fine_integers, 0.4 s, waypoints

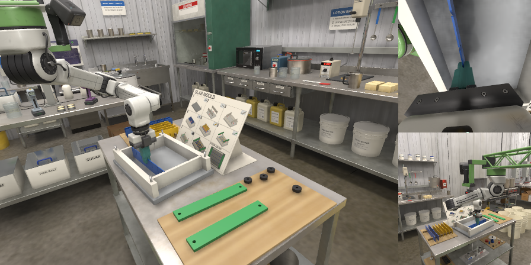R 608 -63 70, 0 0 -100, 99 12 0, 2. Base. Camera 385 -888 526, 46 79 -39, 85 -53 -7
60820,-6317,7028,-20874,-23470,-48,206,0,0,0

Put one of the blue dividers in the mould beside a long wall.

60835,-6291,6378,-20873,-23472,-43,1806,-2,-5,-2
